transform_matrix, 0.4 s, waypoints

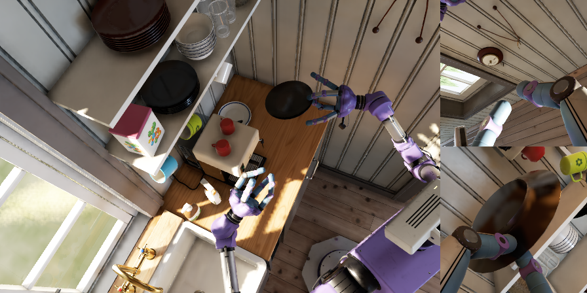R 654 -156 1310, 71 71 2, -1 -1 100, 0, tips 0 -9 174, 116 0 177, 0 9 179, -129 0 171. L 478 226 1401, 16 -89 43, 97 22 10, 17, tips 0 19 179, 146 0 158, 0 -18 179, -146 0 157. Camera 133 460 2530, 43 -13 -89, -57 -81 -15
right matrix: -0.708 -0.012 0.706 0.654 0.706 -0.013 0.708 -0.156 0.001 1.000 0.018 1.310; gripper: 0.000; thumb: 0.000 -0.009 0.174; index: 0.116 0.000 0.177; middle: 0.000 0.009 0.179; ring: -0.129 0.000 0.171
left matrix: 0.184 0.970 0.155 0.478 -0.398 0.218 -0.891 0.226 -0.898 0.102 0.427 1.401; gripper: 0.017; thumb: 0.000 0.019 0.179; index: 0.146 0.000 0.158; middle: 0.000 -0.018 0.179; ring: -0.146 0.000 0.157

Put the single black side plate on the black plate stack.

right matrix: -0.799 -0.088 0.595 0.650 0.602 -0.117 0.790 -0.133 0.000 0.989 0.147 1.379; thumb: 0.000 0.002 0.167; index: 0.115 0.000 0.177; middle: 0.000 -0.025 0.151
left matrix: -0.041 0.899 0.436 0.515 -0.664 0.301 -0.685 0.201 -0.747 -0.318 0.584 1.436; thumb: 0.000 0.018 0.179; ring: -0.147 0.000 0.157
